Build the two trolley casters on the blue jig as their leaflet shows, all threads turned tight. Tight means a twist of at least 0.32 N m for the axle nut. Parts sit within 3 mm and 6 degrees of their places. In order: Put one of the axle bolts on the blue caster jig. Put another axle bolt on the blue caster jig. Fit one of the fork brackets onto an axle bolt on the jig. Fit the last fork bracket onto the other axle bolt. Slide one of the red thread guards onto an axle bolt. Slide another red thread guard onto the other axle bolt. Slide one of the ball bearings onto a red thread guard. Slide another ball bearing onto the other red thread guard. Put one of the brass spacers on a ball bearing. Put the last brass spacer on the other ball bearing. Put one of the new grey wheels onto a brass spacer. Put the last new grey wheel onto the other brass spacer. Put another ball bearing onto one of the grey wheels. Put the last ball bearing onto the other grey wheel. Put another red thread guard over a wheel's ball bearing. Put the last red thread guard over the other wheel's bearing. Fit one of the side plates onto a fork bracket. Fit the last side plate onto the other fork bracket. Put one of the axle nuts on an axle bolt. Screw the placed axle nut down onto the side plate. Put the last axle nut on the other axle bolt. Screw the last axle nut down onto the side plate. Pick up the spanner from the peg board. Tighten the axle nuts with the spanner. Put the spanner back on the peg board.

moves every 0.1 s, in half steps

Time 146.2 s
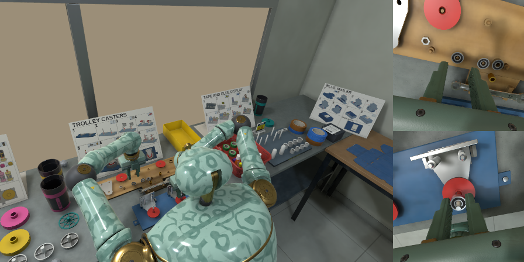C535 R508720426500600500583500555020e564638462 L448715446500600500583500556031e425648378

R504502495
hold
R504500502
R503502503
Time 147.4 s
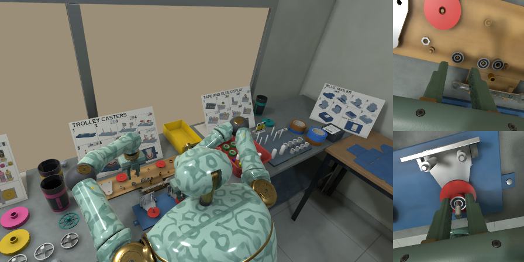C535 R508724426500600500583500555020e563641463 L448715446500600500583500556031e425648378

R500510500
R500510500
R501510498
R501506498
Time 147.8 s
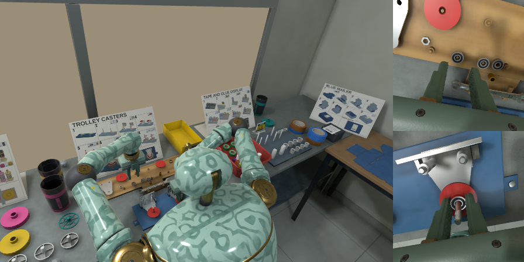C535 R508726426500600500583500555020e563642463 L448715446500600500583500556031e425648378

hold
hold
R500500500
hold
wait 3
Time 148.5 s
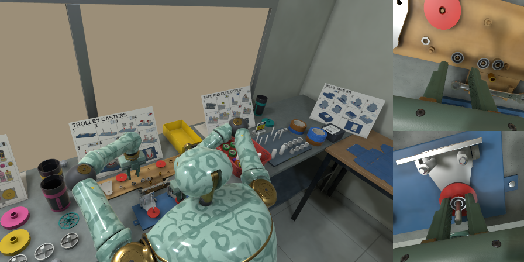C535 R508726426500600500583500555020e563642463 L448715446500600500583500556031e425648378

hold
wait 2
R501500498500500500510 L498516499
R501496498500500500508 L496532498
R501480498 L499540497
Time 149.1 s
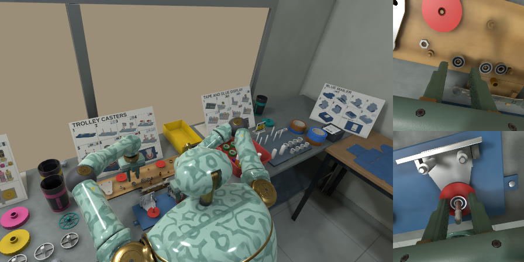C535 R508726426500600499583500555028e563642463 L447720446500600499583500556031e425650378

R501458498 L499540497
R503430499 L501536498
R503408503 L501530498
R512408518 L501516498
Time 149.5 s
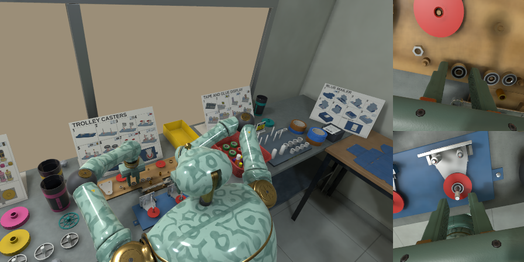C535 R509710426500600500583500555028e567633460 L447727446500600499583500556031e425655379

R525418539 L501504498500500500469
R540440565
R549462584
R554472593
